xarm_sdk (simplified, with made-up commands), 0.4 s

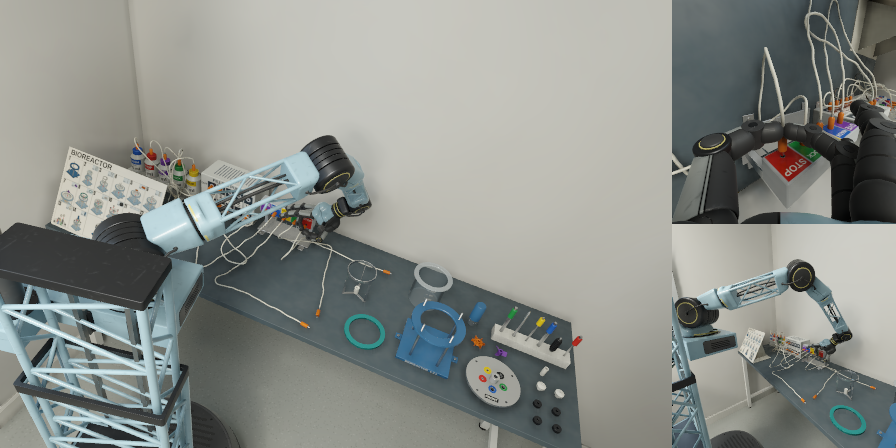R 709 -295 914, 3 65 -76, 20 74 65, 0, tips 0 -13 159, 30 95 176, 0 8 160, -30 95 176. Base. Camera -588 -432 2015, 78 1 -62, 15 -97 17
arm.set_servo_cartesian([709.3, -294.8, 914.1, 139.4, -6.2, 170.1])
arm.set_gripper_position(0)
arm.move_thumb(0.0, -12.6, 158.5)
arm.move_index(30.3, 94.9, 176.0)
arm.move_middle(0.0, 8.2, 160.3)
arm.move_ring(-30.3, 95.5, 176.3)
base.move(0.0, 0.0, 0.0)

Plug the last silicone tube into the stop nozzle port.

arm.set_servo_cartesian([715.1, -297.3, 917.0, 139.5, -2.4, 169.4])
arm.move_thumb(0.0, -7.1, 155.0)
arm.move_index(30.3, 95.1, 175.9)
arm.move_middle(0.0, 0.2, 156.3)
arm.move_ring(-30.3, 94.6, 176.7)
